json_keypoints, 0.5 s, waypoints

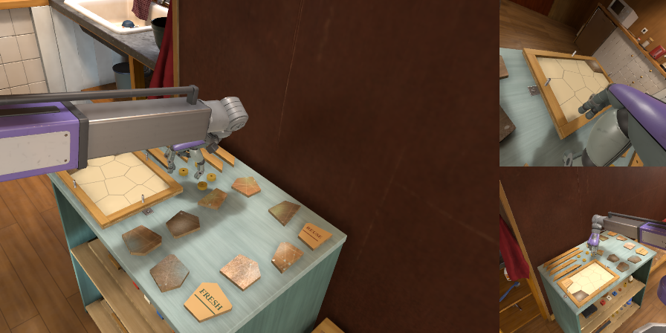R 659 233 80, -2 2 -100, -70 71 3, 59, tips 15 11 122, 24 85 123, 6 85 123, -9 32 78, -19 32 70. Base. Camera 339 -550 719, 46 67 -58, 86 -50 10
{"arm": {"points": [661.8, 231.0, 200.0, 687.1, 205.1, 79.0, 631.4, 261.0, 81.2], "thumb": [15.0, 10.7, 121.8], "index": [23.5, 84.7, 123.1], "middle": [6.0, 84.6, 122.6], "ring": [-9.2, 31.6, 78.3], "little": [-18.6, 32.2, 70.4]}, "base": [0.0, 0.0, 0.000]}

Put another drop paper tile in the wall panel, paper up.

{"arm": {"points": [721.1, 173.1, 176.2, 741.5, 139.1, 56.2, 699.9, 206.5, 56.2], "thumb": [15.1, 10.4, 121.8], "index": [23.5, 84.8, 123.3], "middle": [6.0, 84.7, 122.5], "ring": [-9.3, 31.5, 77.8], "little": [-17.8, 32.8, 70.3]}}
